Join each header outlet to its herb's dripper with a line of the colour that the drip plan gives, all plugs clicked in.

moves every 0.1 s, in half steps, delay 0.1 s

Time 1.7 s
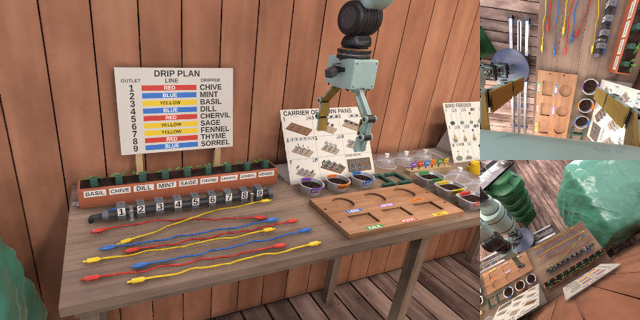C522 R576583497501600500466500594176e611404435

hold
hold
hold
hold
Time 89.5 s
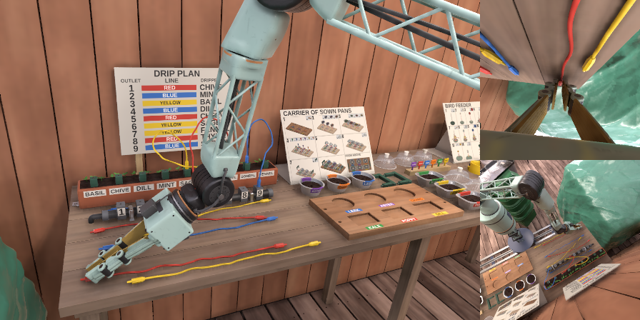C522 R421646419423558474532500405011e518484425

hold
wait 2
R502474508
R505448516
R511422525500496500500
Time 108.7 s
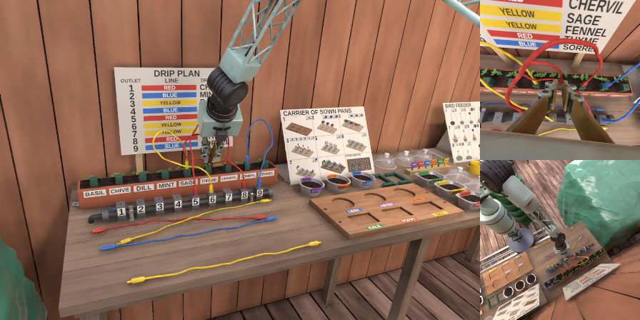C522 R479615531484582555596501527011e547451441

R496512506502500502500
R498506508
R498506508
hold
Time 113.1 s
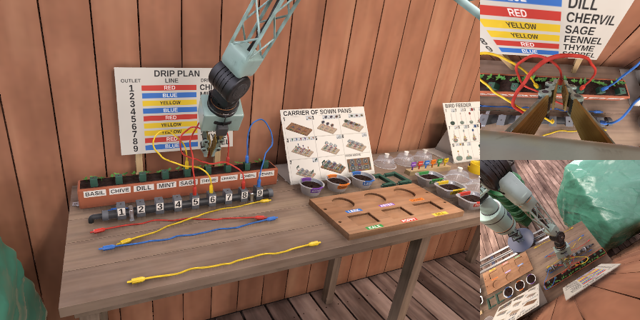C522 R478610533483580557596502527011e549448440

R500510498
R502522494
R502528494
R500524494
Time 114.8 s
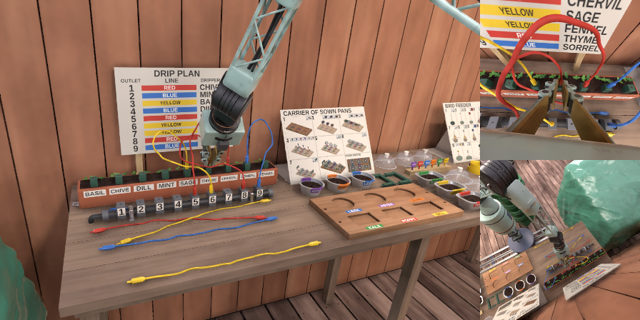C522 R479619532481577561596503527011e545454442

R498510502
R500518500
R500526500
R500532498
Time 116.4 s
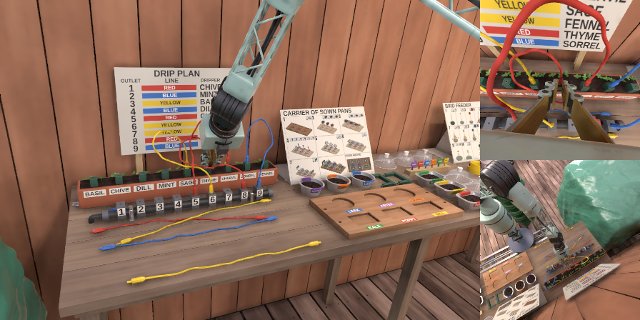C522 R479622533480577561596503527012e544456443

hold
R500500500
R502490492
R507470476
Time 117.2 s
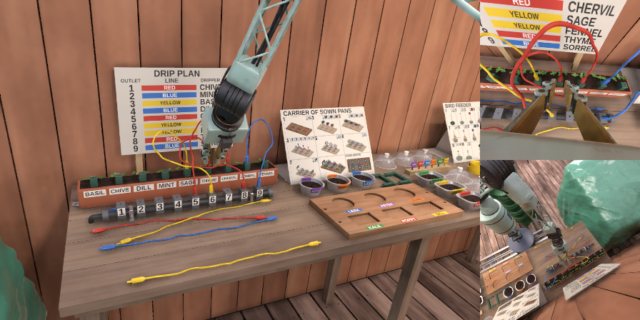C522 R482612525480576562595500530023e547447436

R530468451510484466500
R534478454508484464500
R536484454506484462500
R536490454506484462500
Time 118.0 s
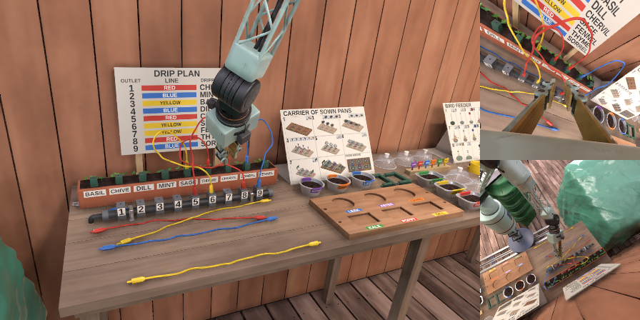C522 R496603505499575566574456551023e546436420

R536516458496488462500
R536518460496488462500
R534518460494488462500
R534520462492488462500
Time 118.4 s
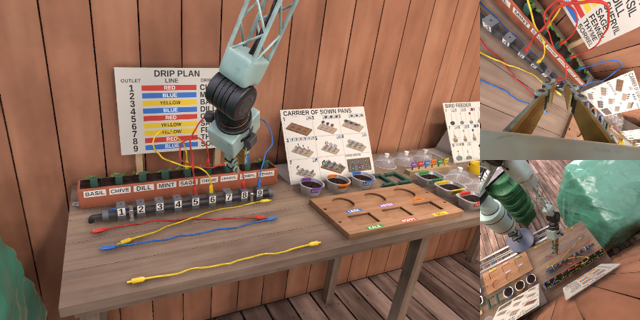C522 R503605496511574566555440559023e542437415

R534520462492488462500
R534522462490488461500
R534520462488488461500
R534520462486490461500
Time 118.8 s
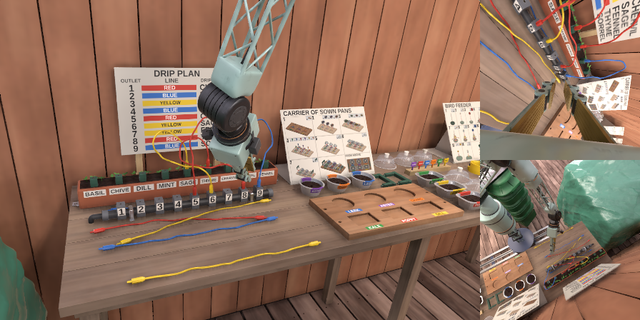C522 R510609488523573564531432566023e537441412

R534520460486490463500
R534520462484490463500
R534520464482490465500
R532522462480492465500
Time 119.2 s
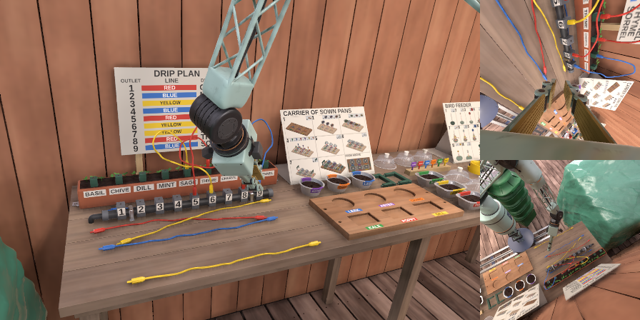C522 R517613480536571560507434575023e532445410

R532520460480492465500
R532520462478492467500
R534520464477494469500
R534522466475494469500
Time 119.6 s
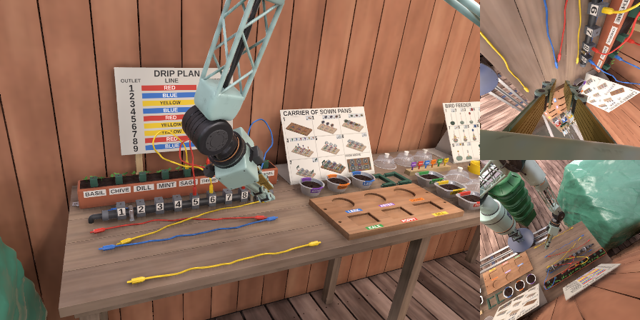C522 R524617472549569553487446583023e528451409

R532524466473496471500
R532524466471496471500
R530526465469496472500
R528528465469498474500
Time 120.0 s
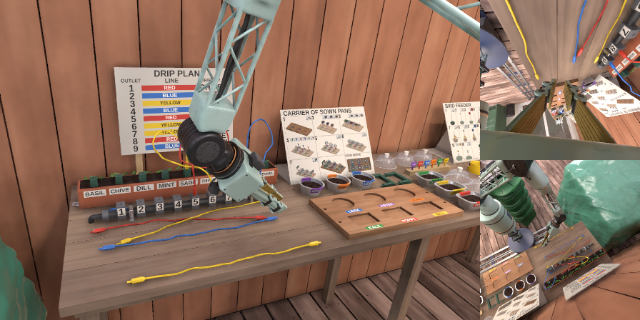C522 R531621465561566544473466590023e524458410

R530534465469498474500
R532544466469498474500
R532550466477500481500
R525548473487500487500
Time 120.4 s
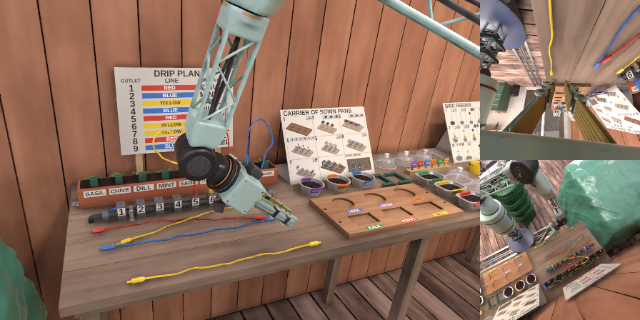C522 R537628458572562532466492594023e519468412

R517534481
R506518490
hold
hold
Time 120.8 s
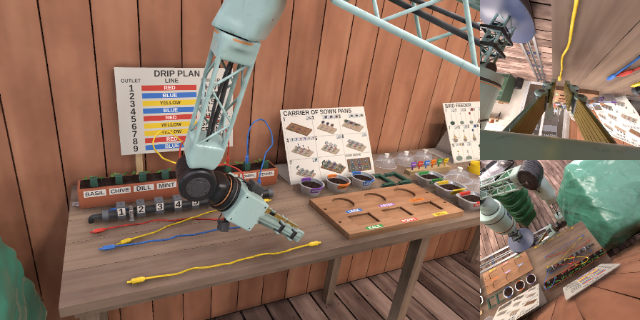C522 R541636453576559529465499594023e516476413

R500500502498500500500
hold
R500500500
R512502503
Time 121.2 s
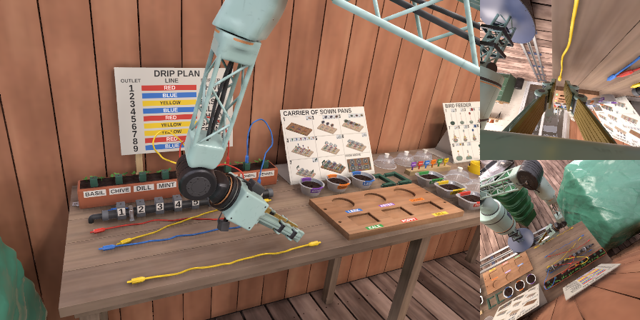C522 R541636454576559528465500594023e516475413

R532506510
R547512518
R557514521500500498500
R553522519
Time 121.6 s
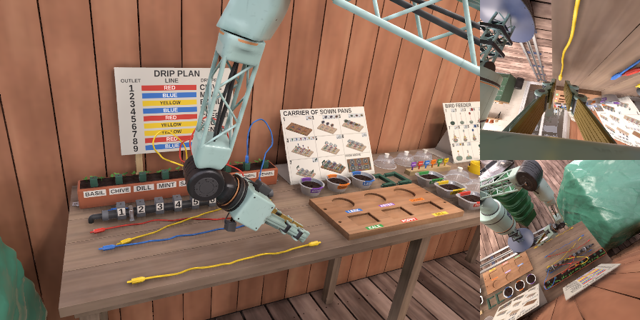C522 R546637456576559528465500594023e517475416

R539532514
R524534509
R512530503
R504520500
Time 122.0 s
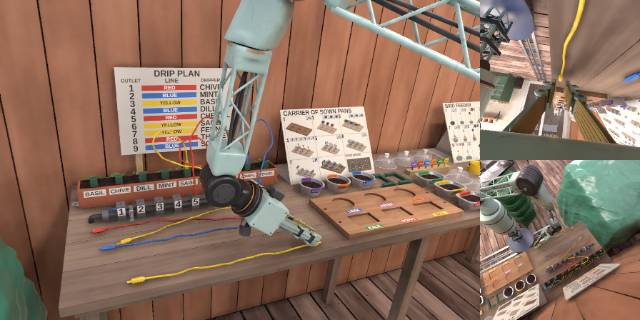C522 R555643459576558528465500594023e518480422

hold
R500502500
R500500500500500500476
hold
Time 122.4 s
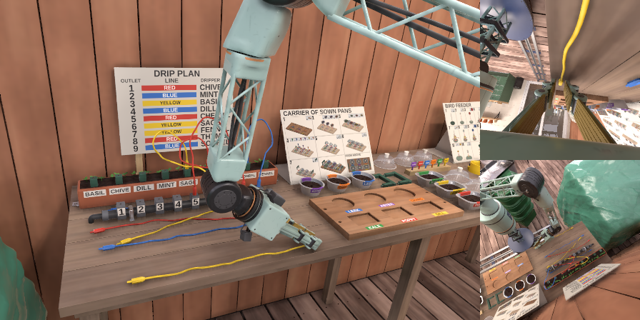C522 R556645459576558528465500594023e517482422

hold
hold
hold
hold
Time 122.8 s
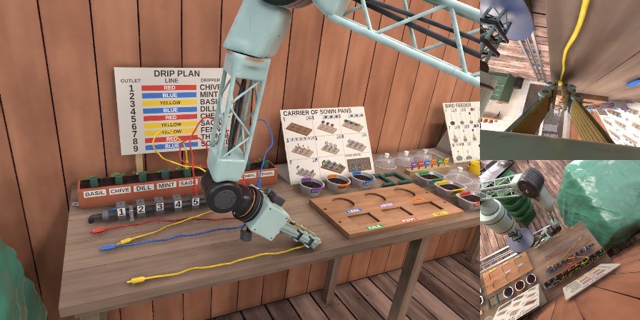C522 R556645459577558528465500594011e517482422

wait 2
R492474500502500500500
R482450497504498502500
R472436495513496511500
R466442492523494517500
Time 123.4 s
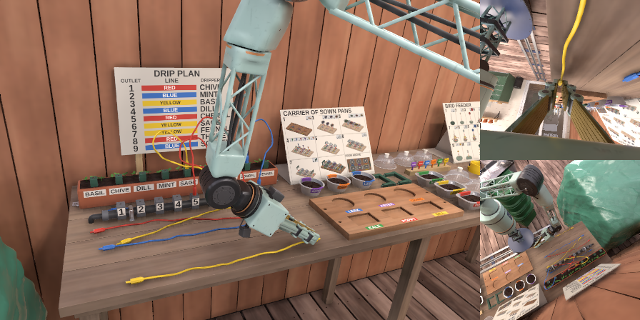C522 R554640459576558529465499594011e518477420

R462452492529494519500
R462464494531496522500
R464476498531498524500
R462480504527498525500
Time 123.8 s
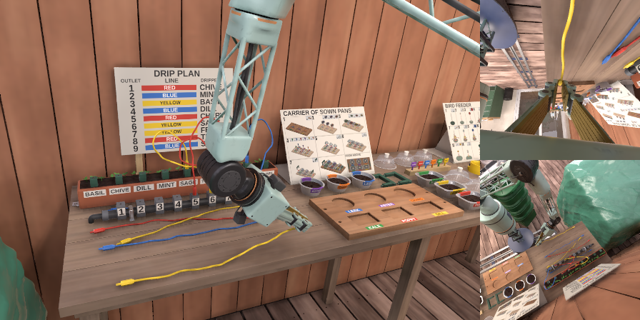C522 R547630457566562544463476590011e520464409

R461482512525500529500
R463484518523504531500
R467488524520506533500
R467490528520506533500
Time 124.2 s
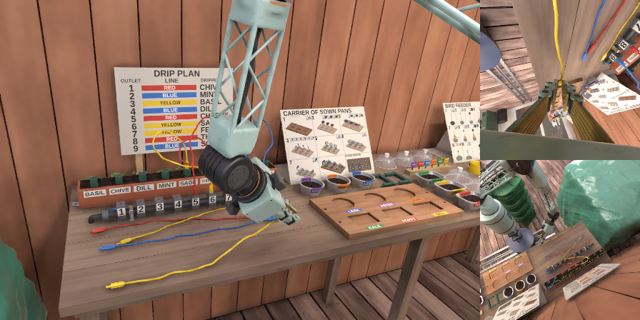C522 R539626459553565555472453583011e522457403

R470488531518508533500
R472490531516510535500
R472492535514510535500
R474492535514512535500
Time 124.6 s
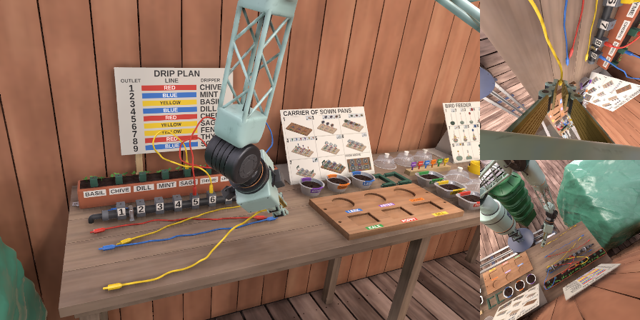C522 R532624466541568560491437577011e525452404

R474492535512512537500
R474492535510512537500
R474492535508514536500
R476492535508514534500
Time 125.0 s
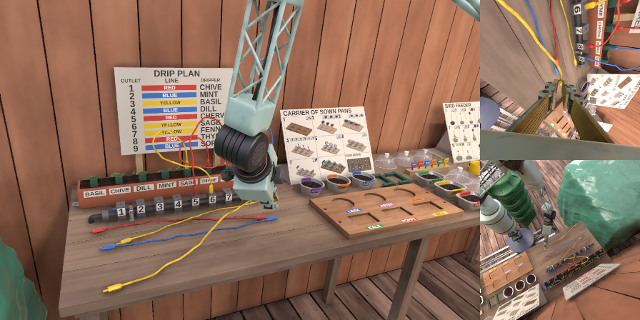C522 R527623473530572563515431571011e530448408

R476494535506514534500
R474494535506516536500
R474492535504516536500
R476492535502516536500
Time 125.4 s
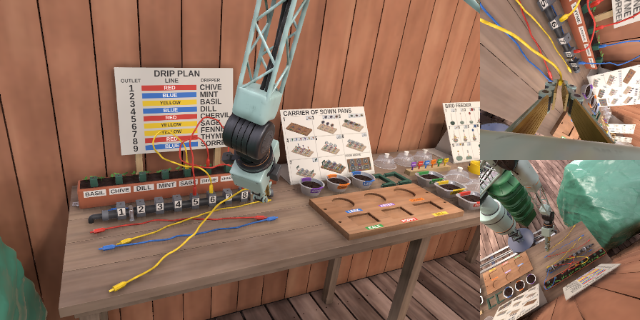C522 R521621480519575564541435564011e534445413

R476492535502516536500
R474492537502516536500
R474492535500518536500
R476492535498518536500
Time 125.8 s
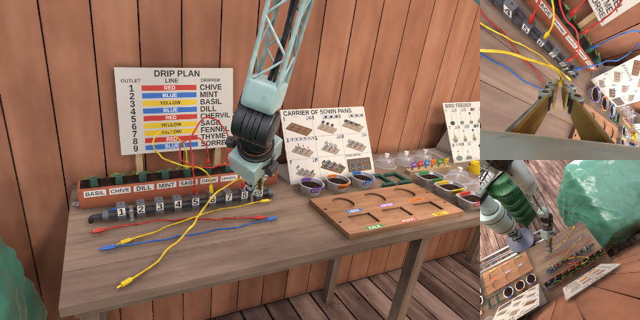C522 R516620488508577563564447556011e539442418

R474494537496518534500
R474492537496518534500
R474492537496518534500
R474494537494520536500
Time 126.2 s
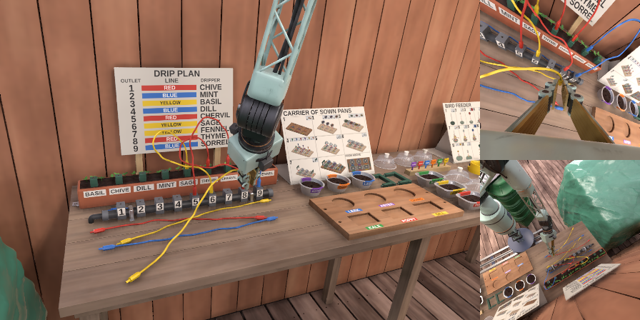C522 R510619495499579561582466546011e544440423

R470496539492520536500
R470500541492518534500
R466512544495516530500
R460528546495514526500
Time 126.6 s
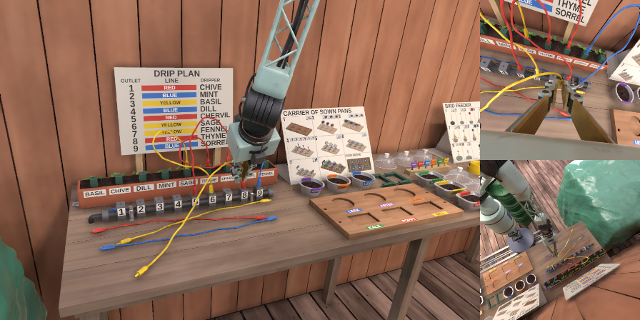C522 R505618503489580558594489533011e549440430

R466542534497508516500
R479544517
R490526506
hold
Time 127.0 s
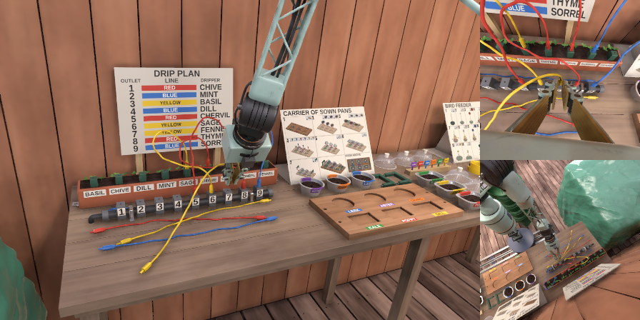C522 R498625510484581557596501526011e546447436

R500500500500500500500
hold
hold
hold
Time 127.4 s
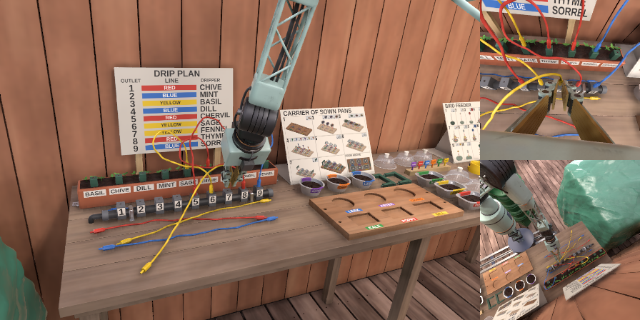C522 R498627510483580557596501527011e546448436

hold
hold
hold
hold
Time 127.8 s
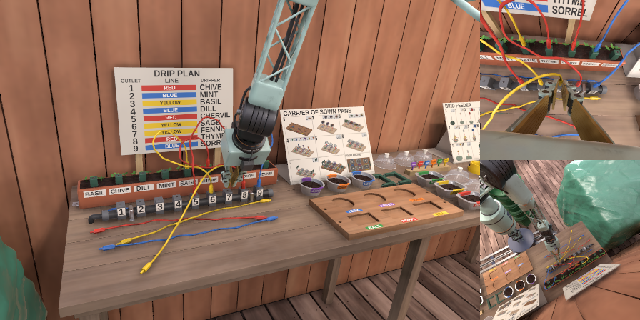C522 R498627510484580557596501527011e546449436

R500506498500500502500
R500512498
R500514502
R498512506
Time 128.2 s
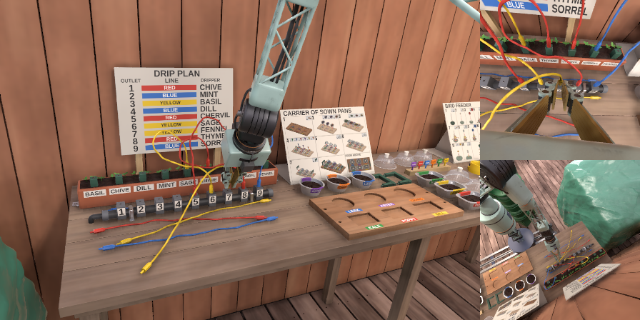C522 R498628510483580557596502526011e545449437

R498508508
R498508508
R500506506
R500504504
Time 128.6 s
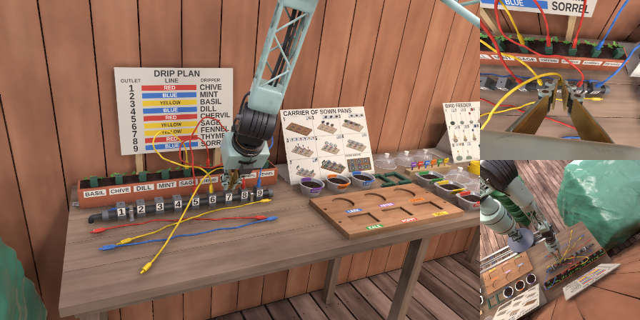C522 R497630511483580557596502526011e544451438

R500508502
R500516500
R500526500
R500532500
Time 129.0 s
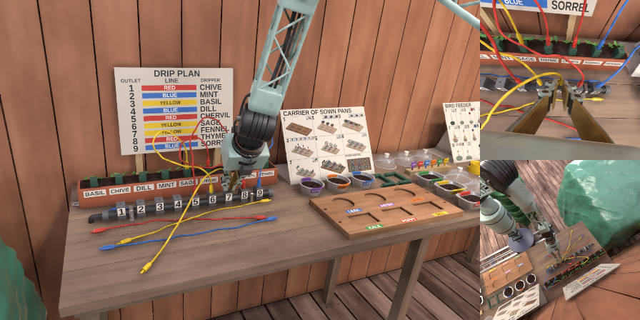C522 R497631511483580558596502526011e544452439

hold
hold
R500506500
R500498500
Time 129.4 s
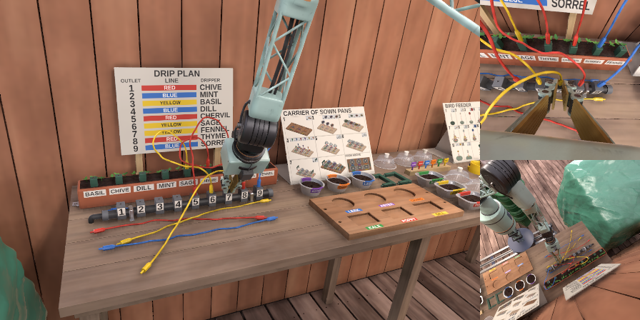C522 R497633511482579559596502526011e542455439

R500498498
R500498498
hold
hold
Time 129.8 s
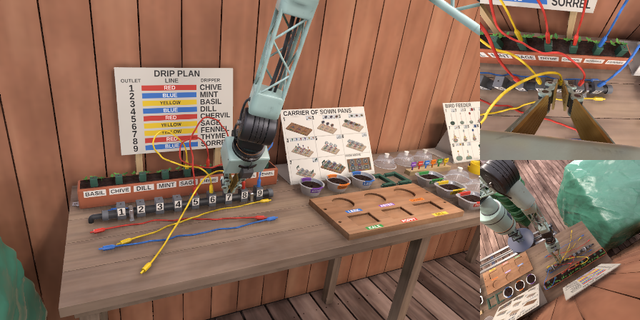C522 R497633511482580558596502527011e543454439

R500498498500500500512
hold
hold
hold
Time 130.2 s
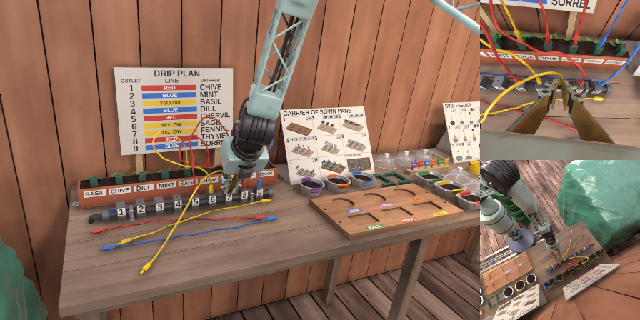C522 R497633511483580558596501527018e543454439

hold
hold
R502488494
R505466478
R502442460502502498500
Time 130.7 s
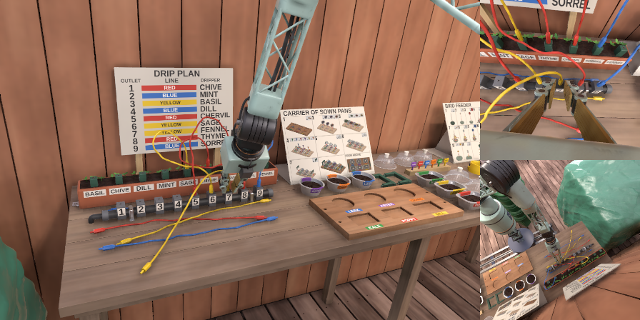C522 R497632511483580558596501527023e543453439

R491426447506506494500
R481432447509512488500
R478446455509516484500
R476458465509520484500
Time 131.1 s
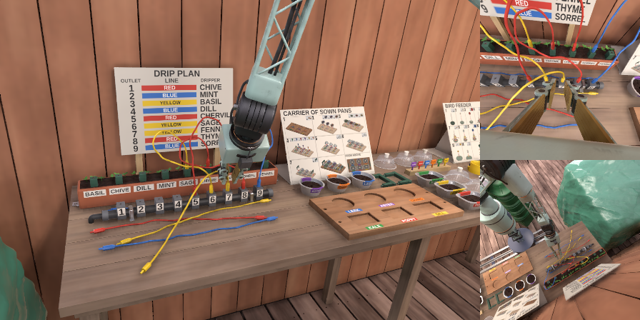C522 R496618501487578561597498523023e544443427

R476466467507522484500
R472470463501522486500
R470478460495524488500
R468484458493524488500
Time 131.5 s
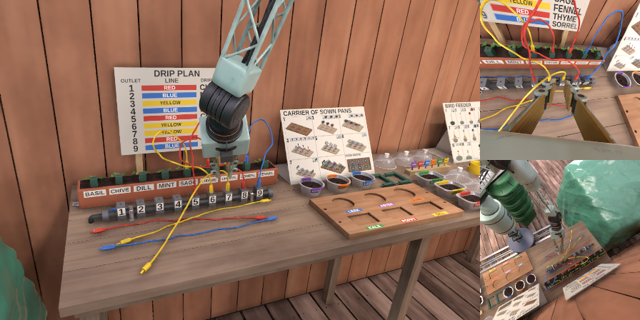C522 R491610494503577564599488510023e538441415

R464492456487524489500
R462500454480526493500
R464508456474526495500
R464512456468524496500
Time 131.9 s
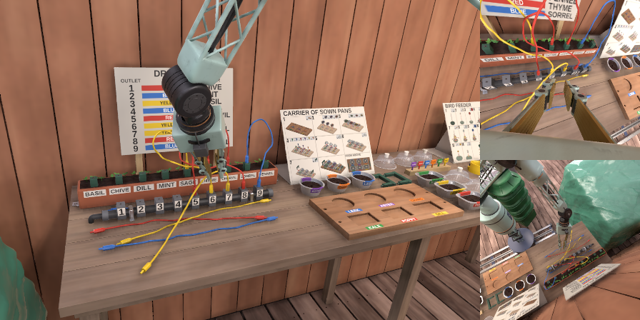C522 R484608485519581555598482494023e533445410

R466518458464522500500
R470518464462520504500
R472520467462518506500
R473520469460516508500
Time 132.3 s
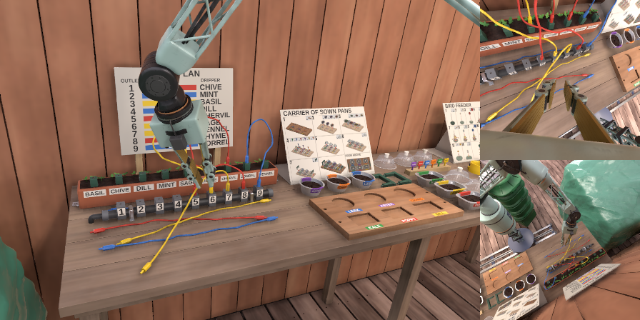C522 R477611476527591532596477482023e530451414

R473520471459514510500
R477518473459514512500
R477520473459512514500
R477518475459512516500
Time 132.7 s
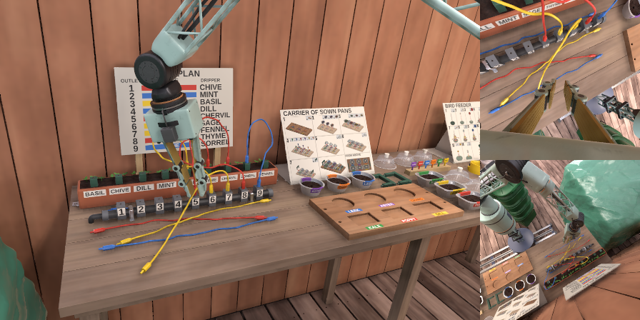C522 R472614469525597504595476478023e531457422

R477516475459512518500
R479518477459512518500
R479518477459510520500
R481518477461510520500
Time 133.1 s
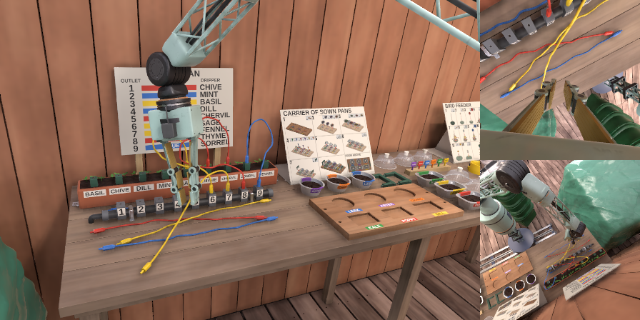C522 R467618463515596477595480477023e533463433

R481520479461512522500
R481520479461512522500
R483520481461512522500
R483520481463514524500
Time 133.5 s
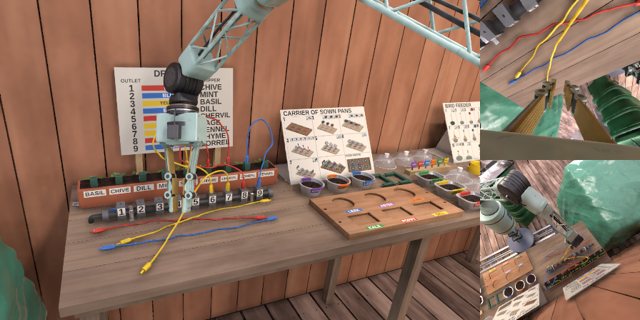C522 R463622458501588453596486475023e535471444

R483520483465514524500
R483522483465514526500
R481528479465516526500
R479536477467516524500
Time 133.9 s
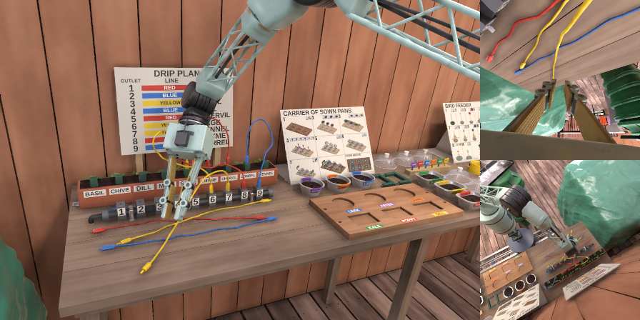C522 R459625454484574434595494470023e538482454

R481542475475512519500
R481548477483508511500
R487534483
R494516494
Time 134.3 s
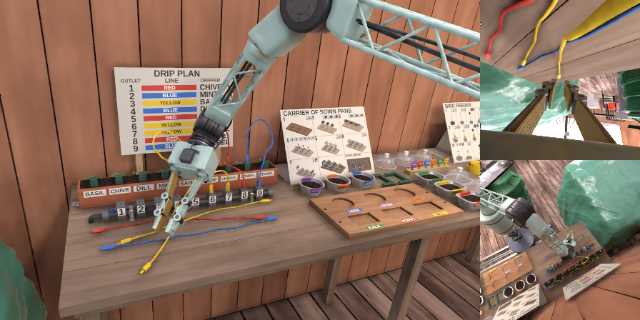C522 R455633449471559424593499464023e538495461

R500502500500502502500
hold
R500502500
R495504484
